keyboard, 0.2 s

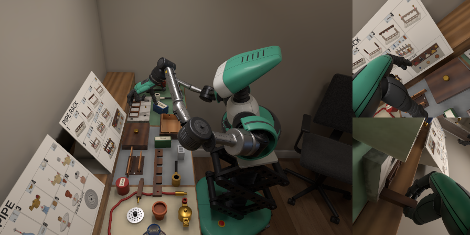R -227 778 1365, -97 24 -6, 5 -5 -100, 15, tips 14 30 124, 23 60 125, 7 61 125, -11 43 56, -22 42 51. L -125 596 923, 0 100 0, 100 0 2, 96, tips 15 12 123, 24 -105 124, 6 -106 125, -10 -40 67, -21 -39 62. Base. Camera 867, 3 59 81, 100 -5 0

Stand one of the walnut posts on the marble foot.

R> z4 thumb -1 -11 3 index 1 8 2 middle 0 6 2 L> little 0 0 -1
